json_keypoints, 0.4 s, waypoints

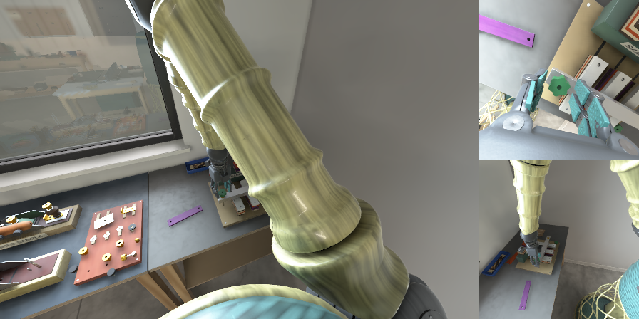R 629 -283 123, 0 0 -100, 1 -100 0, 52. Base. Camera 122 -47 757, 65 -43 -63, -55 -83 0
{"arm": {"points": [629.1, -282.6, 242.9, 629.0, -246.5, 123.0, 629.7, -318.5, 122.9]}, "base": [0.0, 0.0, 0.000]}

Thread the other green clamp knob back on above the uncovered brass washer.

{"arm": {"points": [607.0, -326.2, 271.4, 591.1, -295.5, 151.4, 623.6, -356.6, 151.4]}}
